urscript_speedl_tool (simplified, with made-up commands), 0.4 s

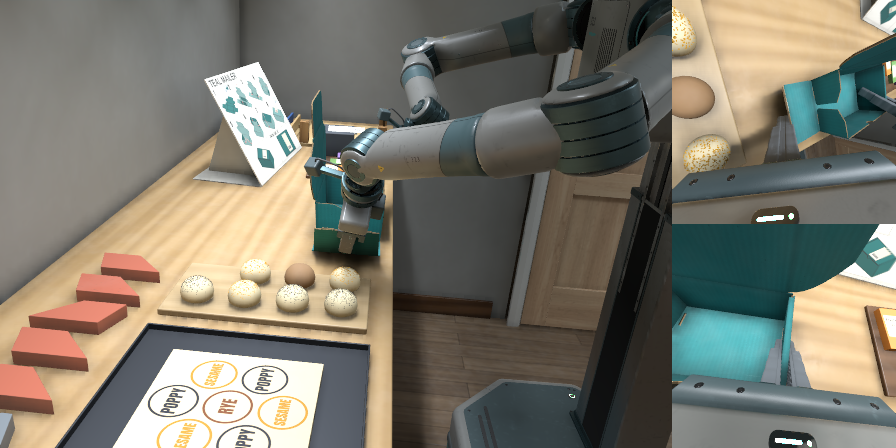R 70 461 1337, -61 79 5, 7 -1 100, 9. L 44 448 1006, -8 83 56, 14 -54 83, 0. Base. Camera 489, 2 37 93, 100 -5 0

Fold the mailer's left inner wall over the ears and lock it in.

right: speedl(in_tool([0.000, -0.001, 0.000, 0.00, 0.00, 0.00]), a=5)
right: rq_move(255)
left: speedl(in_tool([0.009, 0.052, -0.023, 0.00, 0.02, 0.02]), a=5)
left: rq_move(227)
set_base([0.000, 0.000, 0.002])
